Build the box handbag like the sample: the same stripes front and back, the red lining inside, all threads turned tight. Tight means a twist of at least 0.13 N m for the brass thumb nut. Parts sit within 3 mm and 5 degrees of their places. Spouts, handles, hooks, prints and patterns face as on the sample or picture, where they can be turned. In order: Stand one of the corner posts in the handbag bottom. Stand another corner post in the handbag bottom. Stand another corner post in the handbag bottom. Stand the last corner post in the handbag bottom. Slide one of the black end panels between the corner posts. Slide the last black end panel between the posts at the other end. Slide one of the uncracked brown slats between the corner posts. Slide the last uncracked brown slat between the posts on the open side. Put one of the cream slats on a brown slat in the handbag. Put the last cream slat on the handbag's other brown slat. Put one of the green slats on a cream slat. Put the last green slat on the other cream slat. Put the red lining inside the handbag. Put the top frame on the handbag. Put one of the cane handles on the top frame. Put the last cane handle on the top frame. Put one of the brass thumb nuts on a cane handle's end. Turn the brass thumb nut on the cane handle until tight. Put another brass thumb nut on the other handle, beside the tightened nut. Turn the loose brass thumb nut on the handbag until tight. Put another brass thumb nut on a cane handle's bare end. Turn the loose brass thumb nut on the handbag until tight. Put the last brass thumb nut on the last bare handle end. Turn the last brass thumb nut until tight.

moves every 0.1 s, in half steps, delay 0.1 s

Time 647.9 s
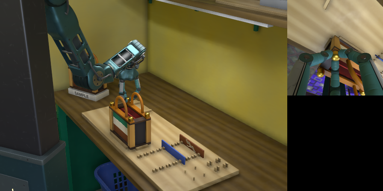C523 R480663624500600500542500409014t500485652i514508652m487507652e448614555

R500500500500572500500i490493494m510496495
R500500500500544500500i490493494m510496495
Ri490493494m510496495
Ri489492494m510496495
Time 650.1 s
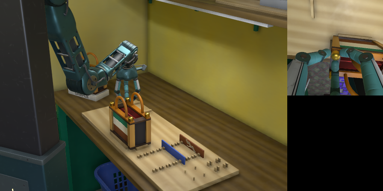C523 R480661624500600500523500403024t500480652i518510652m483510653e447615554

R500494500500426500500t500504500
R500500500500426500500t500501500i499499500m502499499
R500500502500426500500t500504498i495497497m506497497
R500502502500428500500t500502500i498499500m501500500
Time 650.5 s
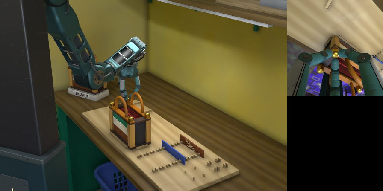C523 R480660624500600500570500429015t500484652i514508652m487507652e453611560

R500506500500440502500t500502499i497498499m503498499
R502510500500504500500t500503499i496497498m505497498
R502514500498576500500
R500514500500612500500
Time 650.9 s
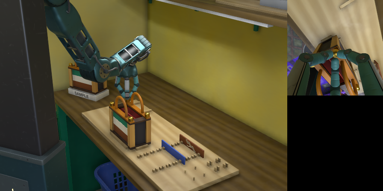C523 R480660624500600500581500441008t500487651i511506651m490506651e453611561

R500514500500622500500
R500508500500622500500
R500504500500606500500
R500498500500524500500
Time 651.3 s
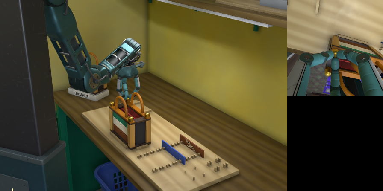C523 R480660624499600499509499400008t500487651i511506650m490506651e445616553

R500496500502436500500
R502496501502394500500
R503498503502384500500m502499499
R501502504502382500500t500497502i503502503m494503503
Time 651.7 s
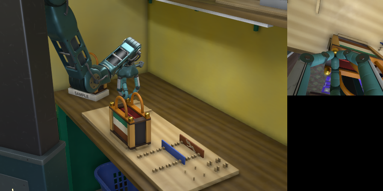C523 R480660623500600499551499414004t500489650i509505650m493504650e451613558

R500508502500396502500i504502503m493504503
R500508502500442502500m492505504
Rm492505504
Rm492505504
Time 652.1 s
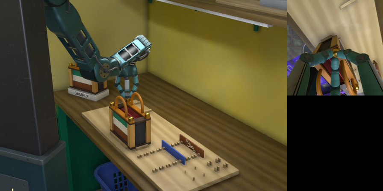C523 R480660624500600501590501456009t500486652i512507652m491505650e456608564

R502500501500500500500m492505505
Rm491505505
R500500502m499500500
Rm503498498
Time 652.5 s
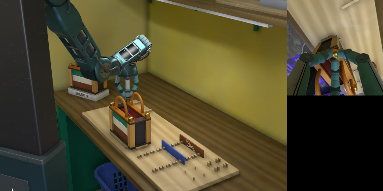C523 R480660624499600501590501457016t500486652i513507652m483510655e456608564

Rm504498498
R500500498500502500500
R500506498500532500500
R501514498498572499500m501499500
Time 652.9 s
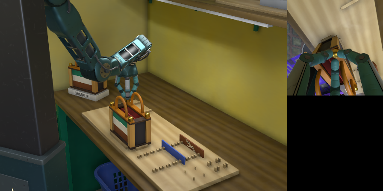C523 R480660624500600501589501454013t500486652i513507652m486508653e455609563

R501514496498600499500
R499508496500614498500
R497504497500618500500
R498500499500616500500
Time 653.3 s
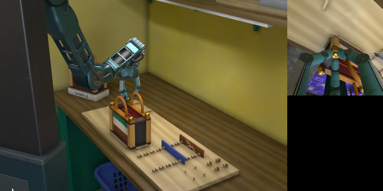C523 R480661624500600500534500406013t500485653i513507652m487507652e447615554

R498496499500550500500
R500492498500456500500
R501492498500398500500
R502496501502382500500
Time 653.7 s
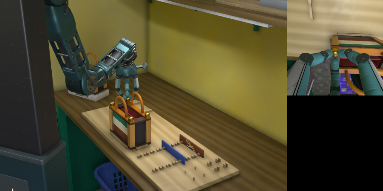C523 R480660623500600499525499403014t500485653i513508653m487507653e448614555

R500502502502382500500
R500506502500386500500
R500510502500452502500
R500512502500544502500
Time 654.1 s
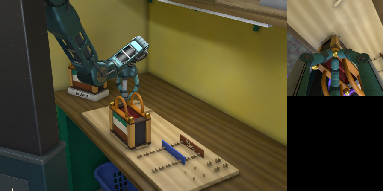C523 R480660624501600500587500451013t500485653i513507653m487507653e455609563

R500510498498602500500
R499508496498618499500
R498504499500622498500
R498500500500618500500
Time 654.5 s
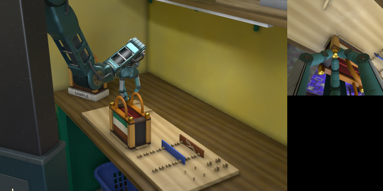C523 R480661623500600499535499406013t500485653i513508652m487507653e447615554

R500496500502550500500
R500492498502458500500
R500492498500402500500i499499500
R502496500500386500500
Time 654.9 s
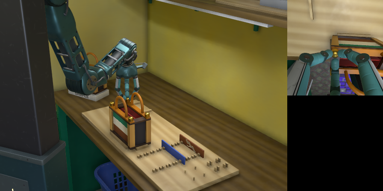C523 R480660623500600499525499403013t500485653i513508653m487507653e448614555

R503502503502382500500
R503506503502384501500
R500510502500450502500
R498512500500546500500
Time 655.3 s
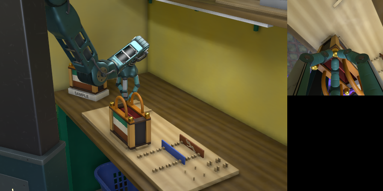C523 R480660624500600500587500452012t500485653i512507653m487507653e455609563

R498510499498602500500i501500500
R497508497500618500500
R500506498500622500500
R500500500500618500500
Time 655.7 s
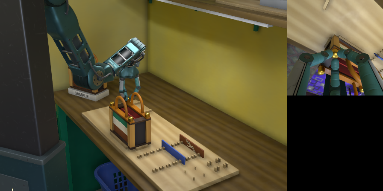C523 R480661623500600500536500407013t500485652i513508652m487507653e447615554

R498496500500552500500
R500492498501458498500
R501492498500402500500
R502496500500386500500
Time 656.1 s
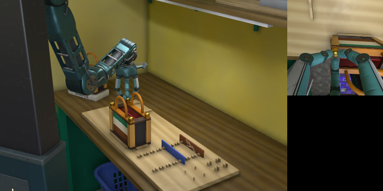C523 R480660623500600499525499403013t500485653i513508653m487507653e448615555

R503502503502382500500
R501506504502384501500
R500510502500450502500
R500512500500544500500
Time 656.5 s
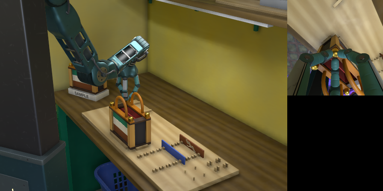C523 R480660624500600500587500451013t500485652i513508653m487507653e455609563

R500510498500602498500
R499508496500620500500
R500504498500622500500
R500500500500618500500
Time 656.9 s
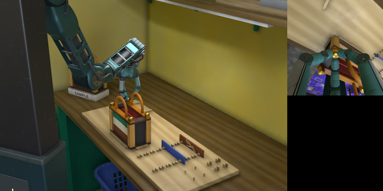C523 R480661623500600500535500406014t500485653i513508652m487507653e447615554

R498496500500552500500
R500492498500458500500i499499500
R500492498500400500500
R502494500502384500500
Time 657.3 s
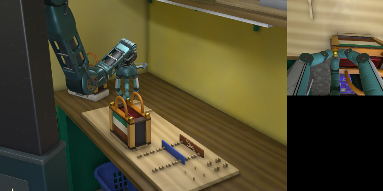C523 R480660623500600499525499403013t500485653i513508653m487507653e448614555

R503500503502382500500
R503508503502386500500
R500510502500452502500
R500512500500544502500i501500500
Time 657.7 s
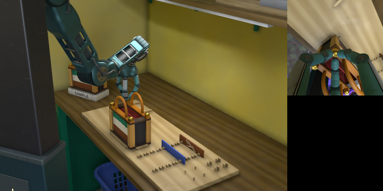C523 R480661624500600500587500451012t500485652i512507652m487507653e455609563

R498510499500602500500
R497508497500620498500
R498506499498620500500
R500500500500618500500
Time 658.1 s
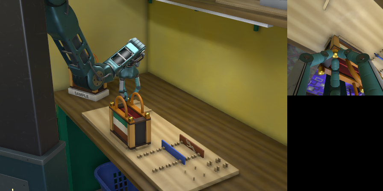C523 R480661623500600500535500407013t500485652i513507652m487507653e447615554

R500496500502552500500
R500492498502460500500
R500492498500402500500
R502496501500384500500
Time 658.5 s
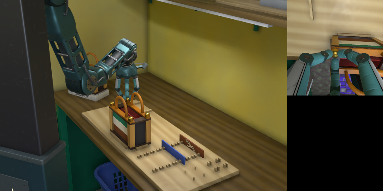C523 R480660623500600499525499403013t500485653i513508652m487507653e448614555

R503502503502382500500
R502506501502384501500
R500510502500452502500
R500512500500546500500
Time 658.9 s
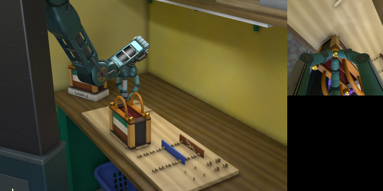C523 R480661624500600500587500451013t500485652i513508652m487507653e455609563

R500510498500602498500
R497508497500618498500
R498504499500620500500
R500500498500618500500
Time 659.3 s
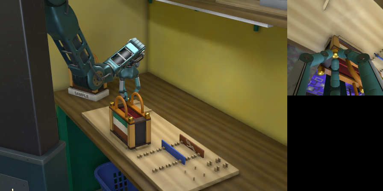C523 R480661623500600500535499406014t500485653i513508652m487507652e447615554

R500496500500552500500i499499500
R500492498502458500500
R500492498502400500500
R502494500500384500500
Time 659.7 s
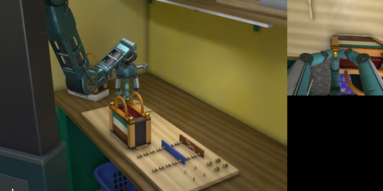C523 R480660623500600499525499403013t500485653i513508653m487507653e448615555

R503500503500382500500
R501504504500384500500
R499504502500418502500
R499500502500464502500
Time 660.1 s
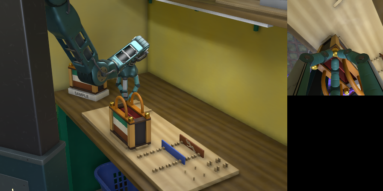C523 R480660624501600500589499454013t500485653i513507653m487507653e456609564

R500500500
hold
R500500500500502500500
R500506500500534500500
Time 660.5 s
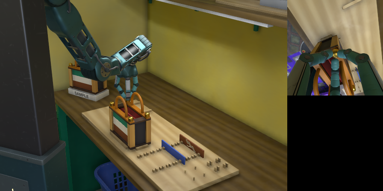C523 R480660624500600500592500461013t500485653i513507653m487507653e456608565

R500514500500582500500
R500512498500610500500
R499508496500618498500i501500500
R499506496500620498500
